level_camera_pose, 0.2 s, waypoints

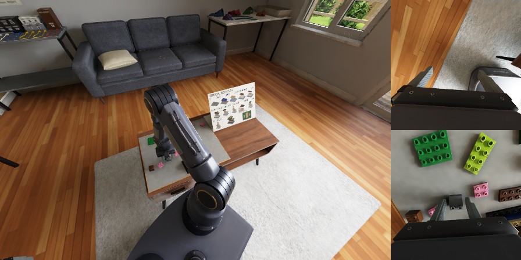R -182 792 415, 0 100 0, 95 0 31, 45. L -625 647 -107, 0 100 0, 66 0 75, 110. Base. Head -49 50. Camera 1244, 0 77 64, 100 0 0
R455698354500600500595500531045 L344662223500600500566500575110 B500500500 E500500

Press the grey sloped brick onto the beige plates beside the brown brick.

R455698354500600500595500530005
